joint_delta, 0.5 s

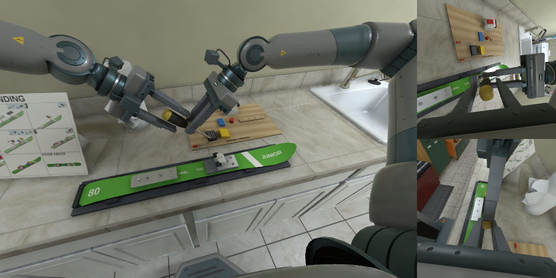R joints 112 47 -103 122 -61 45 -24, 501 -46 204, 0 66 -75, 100 0 1, 26. L joints 134 31 -130 121 -24 23 39, 500 -18 230, 0 -71 -71, 0 -71 71, 56. Torso joints 712. Base. Head -14 46. Camera 134 -20 524, 67 -16 -72, -23 -97 0

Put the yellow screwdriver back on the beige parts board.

R500501499497502503496490 L571606495486501645491500 B500500500 E500499
